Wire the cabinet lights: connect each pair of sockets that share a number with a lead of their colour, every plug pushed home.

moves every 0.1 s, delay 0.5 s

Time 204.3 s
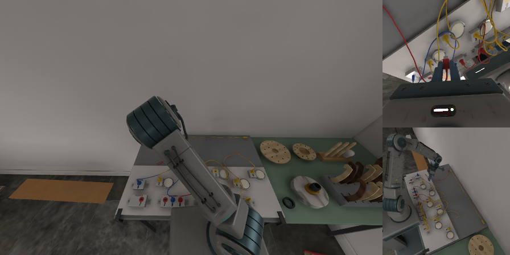C544 R469661343507589456592477468016e479549304

R466515474492493509500
R472516479493493507500
R477516483494494506500
R482514487495496505500
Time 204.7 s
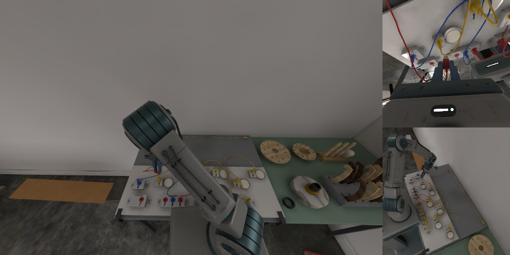C544 R451666329502583444598487485016e475553305

R487510491497497504500
R493506495
R497503497
hold
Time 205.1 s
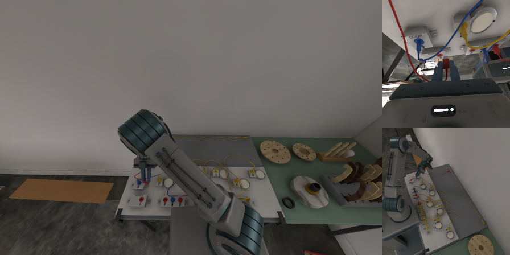C544 R439672320500576435600496496016e469561307

R500500500499500500500
hold
hold
R500501495
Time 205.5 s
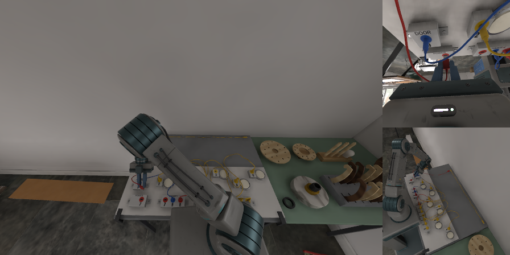C544 R435675317499574433600500498016e467564308

R500503489
R500505483
R499507479
R499508482
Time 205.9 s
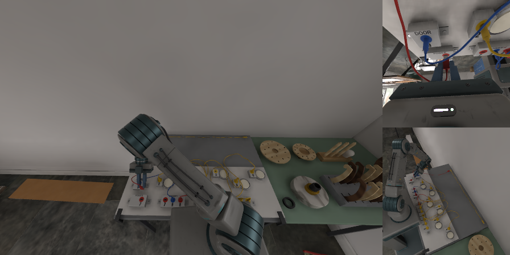C544 R435676317499574433600500498016e467564309

R499508486
R500508493
R500507497
R500507500
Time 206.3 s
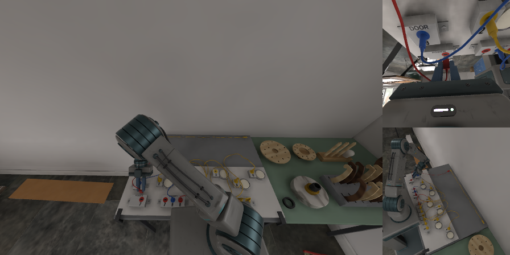C544 R434678311499574433600500498016e467563306

R500507501e496505499
R500508501
R500511501
R500512501
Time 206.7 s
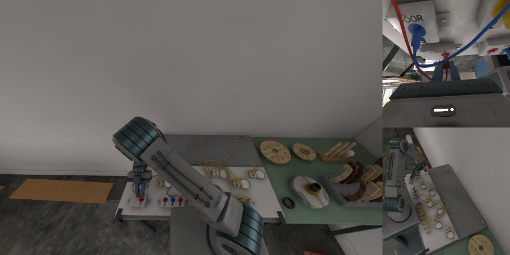C544 R434681307499574433600500499016e465564306

R500512500502500500500
hold
hold
R500504500
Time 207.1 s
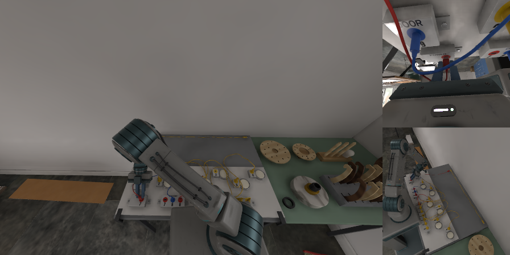C544 R434683307499573432600500499016e464567307

R500500500
R500499501
hold
hold
R500499501500500500508
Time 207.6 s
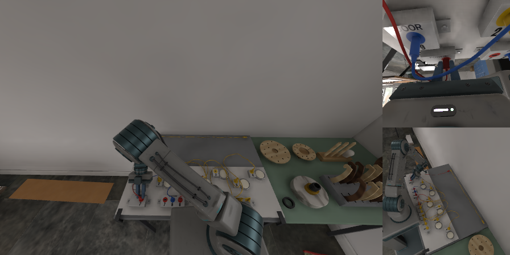C544 R434684307499573431600500499016e463567307

hold
R500499501500500500510
R500499501500500500509
hold
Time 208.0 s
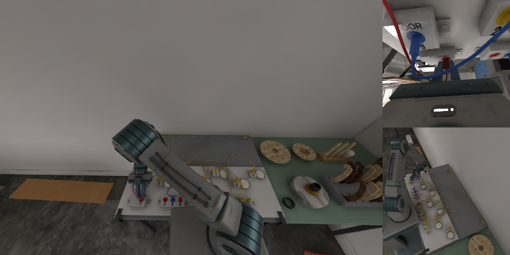C544 R434684307499574433600500499016e464566306

hold
R501497502
R501493506
R500486512501500501500
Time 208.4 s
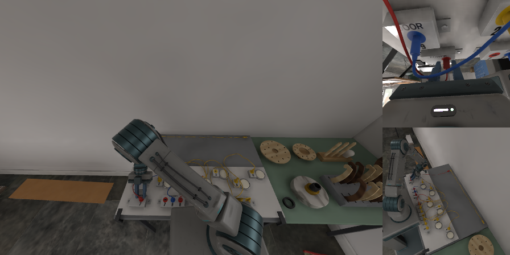C544 R434683307499574433600500499026e464566306

R500479517503500501500
R501473521506500500500
R501469522510499500500
R500469525514499501500
R500472529518499501500e511476479
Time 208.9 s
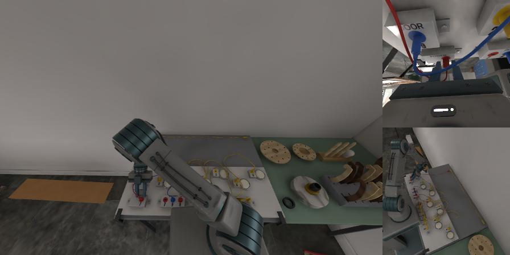C544 R434682309499574433600500499026e465565306

R501479535519499501500e508482481
R500486541519499501500e505489487
R500491545519499501500
R500493546519499501500
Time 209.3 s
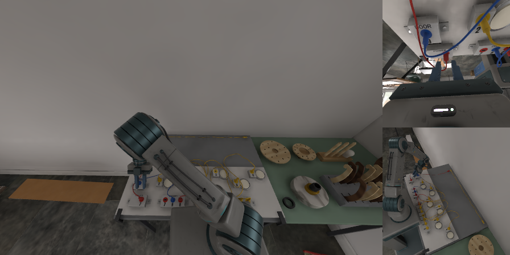C544 R434670317499581441600501500026e471555302

R501495546520499501500
R501496547520499501500
R500497548519498501500
R500498548519498501500
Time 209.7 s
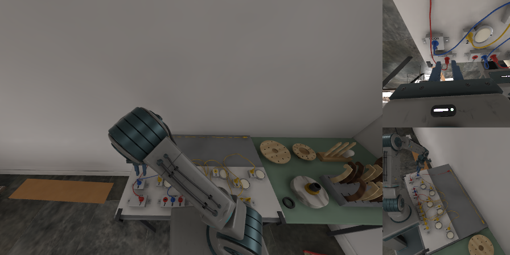C544 R434662333498594465600502501026e473550296

R500499548520499501500e491507497
R500500547520499501500
R500502547520499501500
R500504548519499501500
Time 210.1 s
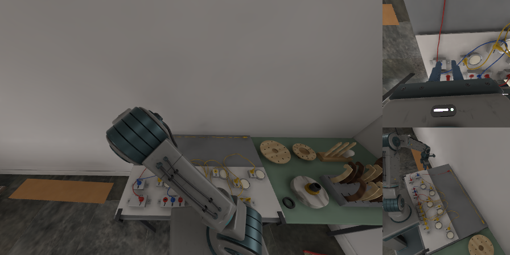C544 R434659353497600492600503504026e473550295

R500506548519499501500
R500510548520499502500
R501516547520499502500
R501522547519499501500
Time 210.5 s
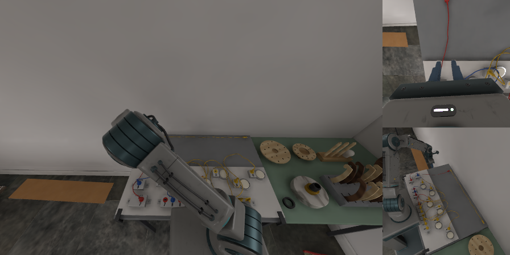C544 R434659373496598520600503507026e470553296

R500527544518499501500
R500530538516499501500
R501531531514500501500
R501532524511500501500
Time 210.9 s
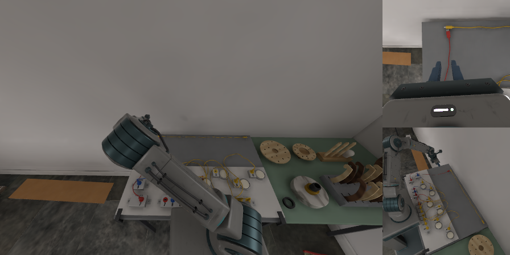C544 R434662393494589546600502510026e465561299

R500529517508499501500
R501522511505500501500
R501512506503500501500
hold
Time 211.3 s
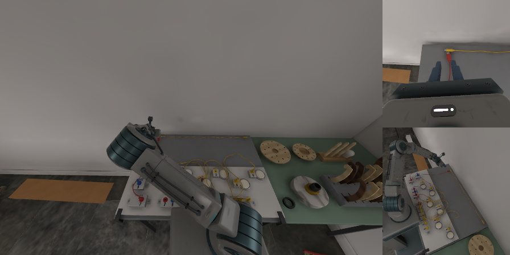C544 R434673410492575566599500512026e458576305

hold
R501501500
hold
R500502501
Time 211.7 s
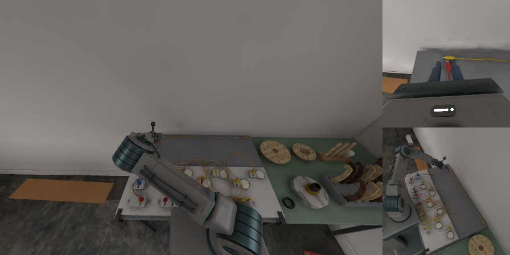C544 R434683417491568573599500512026e455586309

R500505503500499500500
R500512506
R501518509500498500500
R501520509500497500500
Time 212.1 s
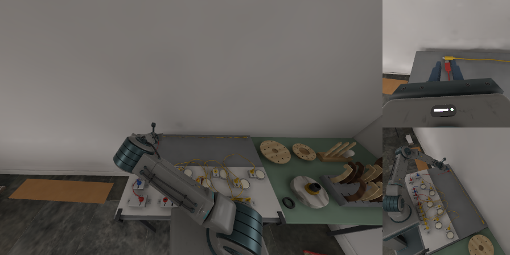C544 R435684417491567573599500512026e455586309

R501518508
R500516505500498500500
R499512502
R500509501
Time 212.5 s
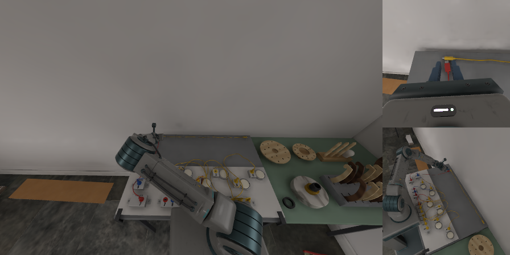C544 R434688419490567573599500513026e456590312

R501508501
R500509501
hold
hold
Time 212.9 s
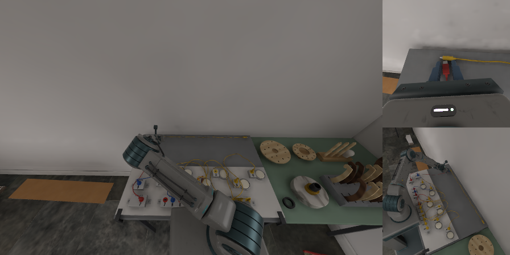C544 R435695422488567573599500517025e457594317

R501507497
R501506494
R502504490
R503503488
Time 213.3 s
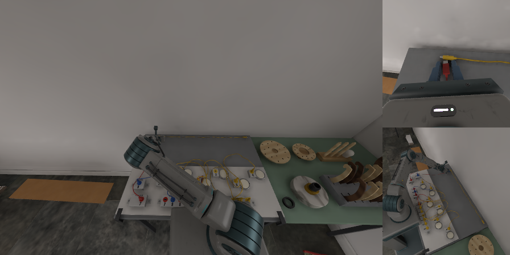C544 R434695422487566574599500517026e456595317

R502502490
R501502494498501500475
hold
hold
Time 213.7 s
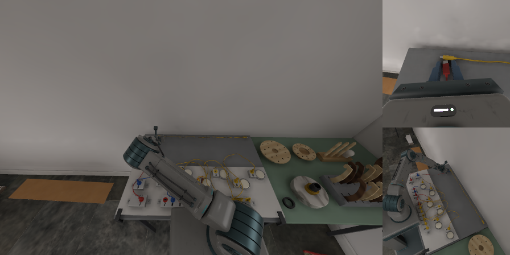C544 R435695421487566574599500517025e457594316

R499502499
R499501499
R499497499
R499490499
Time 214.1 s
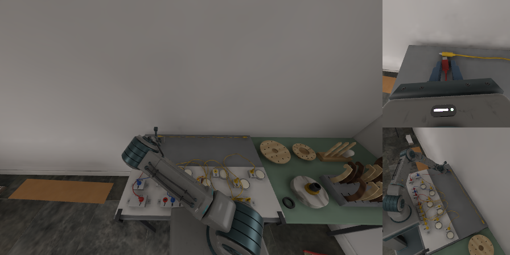C544 R435695419488567574599500517016e456593315

R501478497498500500500
R502468494495500500500
R504461489491501499500
R507456485488501499500
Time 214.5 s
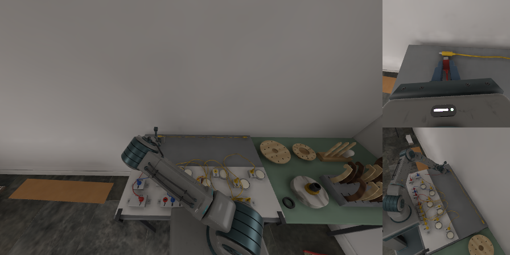C544 R435695418488567573599500516016e457592315

R509457478485501499500
R510460473483501498500
R511467467482502498500
R512472462481502498500
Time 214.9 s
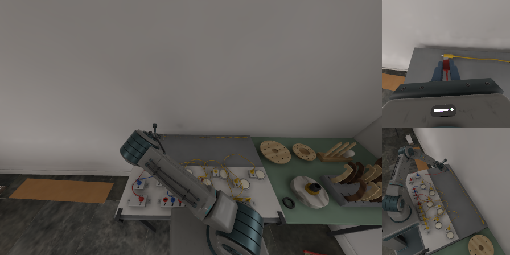C544 R436683416488572568599501516016e460580313

R513478458481501498500
R513482456480501498500e516476489
R513488454480502498500
R514493454480502498500
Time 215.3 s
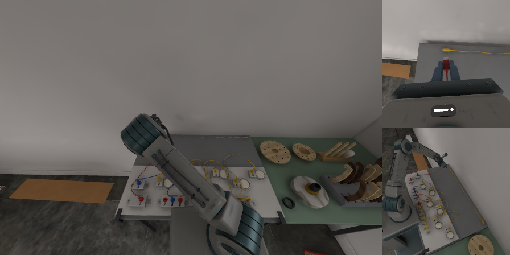C544 R440667405491586551599502513016e470562310

R515497453480502498500
R515500453480502499500
R514502453481502499500
R515503453481501498500
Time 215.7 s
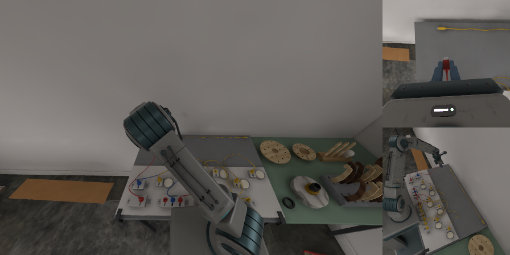C544 R445659387494596526599503510016e477551305

R514504452480501498500
R515505452480502498500
R515507452480502498500
R515509452480502498500e501502504
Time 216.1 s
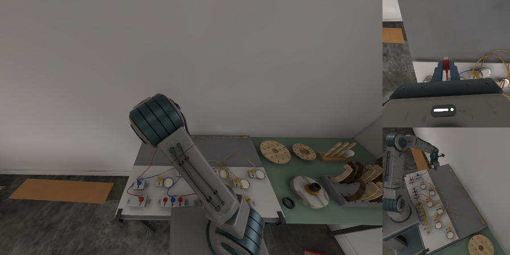C544 R451658368496600499600504507016e483546304

R514512452480501499500e498506506
R514515453481501499500
R513518456482501499500
R512520461484502498500
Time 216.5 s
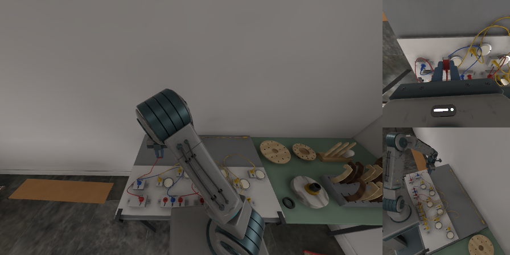C544 R457660348498596472600503503016e486544305

R509521469487501499500
R507520476490501499500
R506516484493501499500
R503511490495501500500
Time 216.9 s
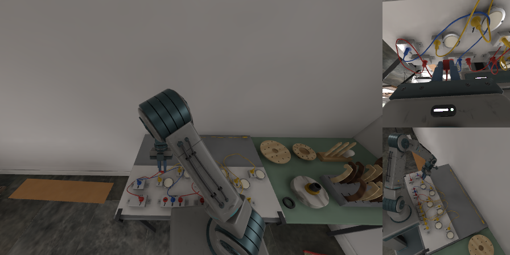C544 R463666329499585447600502501016e485547308

R502505495
hold
R500500500
hold
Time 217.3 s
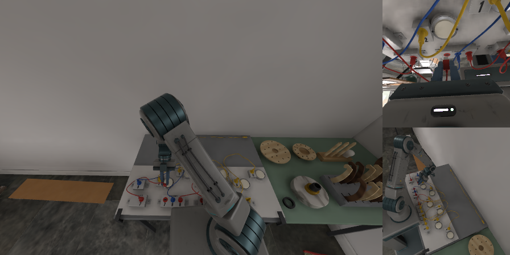C544 R466674318499576435600500499016e482553314

hold
hold
R500501495
R500504489
R500506482
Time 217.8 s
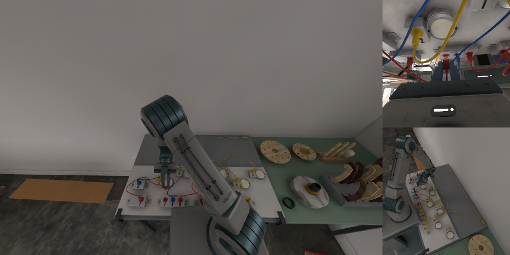C544 R466675317499574433600500498016e482554315

R499507479
R499508482
R500508487
R500508493
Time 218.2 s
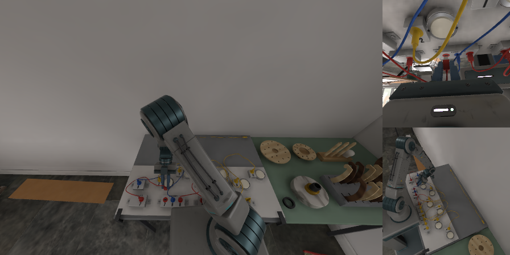C544 R466676314499574433600500498016e482554315

R500507497
R500507499
R500507500
R500509500
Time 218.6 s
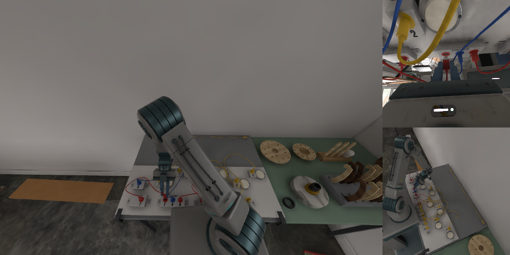C544 R466679307499574433600500498016e480554314

R500510500e493508502
R500510500
R500509500
hold
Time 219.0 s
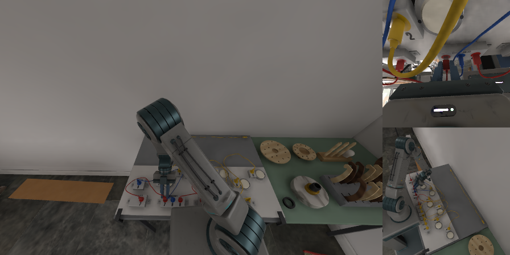C544 R466682306499574433600500498016e479556315

R500508500
hold
hold
R500504500
